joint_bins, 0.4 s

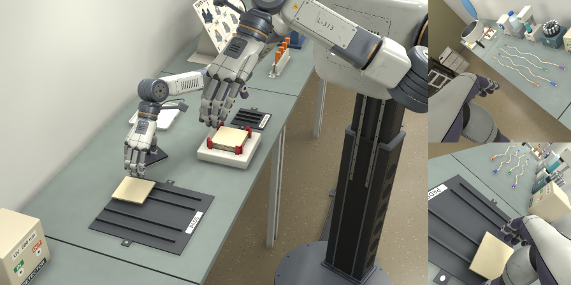R joints 2 36 10 94 54 -66 -32, 509 -418 97, 4 1 -100, 92 38 4, 79, tips 15 -1 124, 21 93 125, 4 93 125, -13 93 122, -28 93 108. L joints 99 10 -69 78 60 -98 60, 623 -14 518, 0 0 -100, -100 0 0, 96, tips 15 12 123, 21 -106 124, 4 -106 125, -13 -107 122, -28 -104 102. Torso joints 857. Base. Camera 1282 550 1051, -60 -54 -58, -66 75 -2

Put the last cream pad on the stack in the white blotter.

128 127 128 126 128 130 127 255 128 116 125 128 144 124 128 143 126 128 144 126 128 138 122 128 129 128 130 128 127 129 255 128 128 128 128 128 128 128 128 128 128 128 128 128 128 128 128 128 128 128
